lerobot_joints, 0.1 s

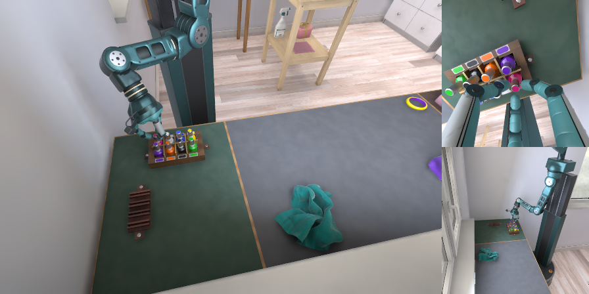R joints 82 7 92 40 -98 93, 194 -324 91, -1 0 -100, -98 -19 1, 24, tips 0 -21 152, 18 10 153, -17 10 152. Torso joints 798. Base. Camera 689 -418 622, -47 36 -80, 61 79 -1
{"j1.pos": 82.0, "j2.pos": 6.8, "j3.pos": 91.9, "j4.pos": 39.9, "j5.pos": -98.4, "j6.pos": 93.3, "grip.pos": 16, "thumb_x.pos": 0.0, "thumb_y.pos": -20.6, "thumb_z.pos": 152.4, "index_x.pos": 17.9, "index_y.pos": 10.3, "index_z.pos": 152.7, "middle_x.pos": -17.4, "middle_y.pos": 10.1, "middle_z.pos": 152.4, "t1.pos": 797.9, "forward.pos": 0.0, "left.pos": 0.0, "turn_left.pos": 0.0}

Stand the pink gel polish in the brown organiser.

{"j1.pos": 82.7, "j2.pos": 6.2, "j3.pos": 97.9, "j4.pos": 40.5, "j5.pos": -102.0, "j6.pos": 97.5, "grip.pos": 25, "thumb_x.pos": 0.0, "thumb_y.pos": -29.6, "thumb_z.pos": 152.4, "index_x.pos": 24.9, "index_y.pos": 14.3, "index_z.pos": 152.7, "middle_x.pos": -25.4, "middle_y.pos": 15.1, "middle_z.pos": 152.4, "t1.pos": 797.9, "forward.pos": 0.0, "left.pos": 0.0, "turn_left.pos": 0.0}
